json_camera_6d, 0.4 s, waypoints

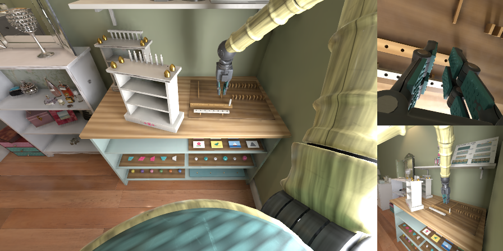R 192 -207 881, 6 61 79, 100 0 -8, 20. Base. Camera 614, 0 -69 -73
{"arm": {"position": [0.192, -0.207, 0.881], "rotation": [0.048, -0.796, 0.604, 0.997, 0.001, -0.079], "gripper": 0.020}, "base": [0.000, 0.000, 0.000]}

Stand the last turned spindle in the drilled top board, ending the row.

{"arm": {"position": [0.254, -0.199, 0.882], "rotation": [0.042, -0.727, 0.686, 0.999, 0.032, -0.028], "gripper": 0.020}, "base": [0.000, 0.000, 0.000]}
